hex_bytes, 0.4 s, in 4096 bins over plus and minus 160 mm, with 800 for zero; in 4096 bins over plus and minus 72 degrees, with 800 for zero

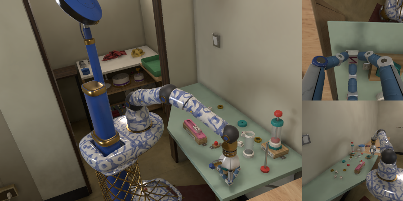R 237 938 902, 0 100 0, 15 0 99, 20, tips 0 -18 146, 17 11 146, -14 8 146. Camera 980, -6 47 88, 99 13 0

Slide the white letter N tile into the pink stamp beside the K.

902ABD6748077FA9F1F6D80080F7FD7F67F07F3800800800
